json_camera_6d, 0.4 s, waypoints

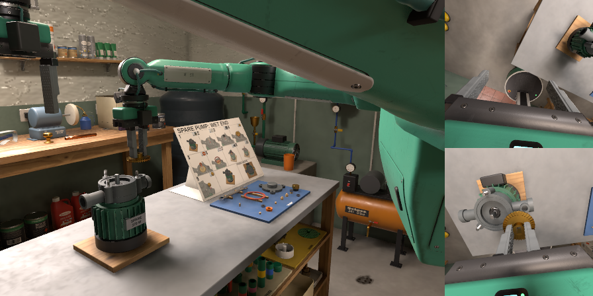R -224 11 845, 0 98 20, 59 -17 79, 21. L -293 -55 450, 1 98 21, 34 -20 92, 110. Base. Camera 1265, -1 -98 -21
{"right": {"position": [-0.224, 0.011, 0.845], "rotation": [-0.804, -0.119, 0.583, 0.595, -0.167, 0.786], "gripper": 0.021}, "left": {"position": [-0.293, -0.055, 0.450], "rotation": [-0.941, -0.064, 0.333, 0.339, -0.201, 0.919], "gripper": 0.110}, "base": [0.000, 0.000, 0.000]}

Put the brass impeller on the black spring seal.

{"right": {"position": [-0.267, 0.026, 0.814], "rotation": [-0.804, -0.125, 0.581, 0.594, -0.163, 0.788], "gripper": 0.013}, "left": {"position": [-0.293, -0.055, 0.450], "rotation": [-0.941, -0.065, 0.332, 0.339, -0.200, 0.919], "gripper": 0.110}, "base": [0.000, 0.000, 0.000]}
